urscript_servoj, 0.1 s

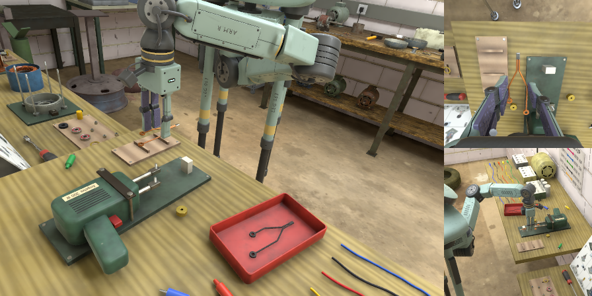R joints -51 111 71 108 64 101 -40, 647 -63 1003, 0 0 -100, 39 92 0, 37. Torso joints 610. Camera 1180 225 1336, -82 -21 -53, -31 95 11
servoj([-0.8861, 1.9360, 1.2348, 1.8842, 1.1095, 1.7552, -0.7001])
rq_move(176)
set_torso([0.610])

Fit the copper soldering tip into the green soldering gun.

servoj([-0.9168, 1.9149, 1.2582, 1.8082, 1.1582, 1.7779, -0.5848])
rq_move(188)
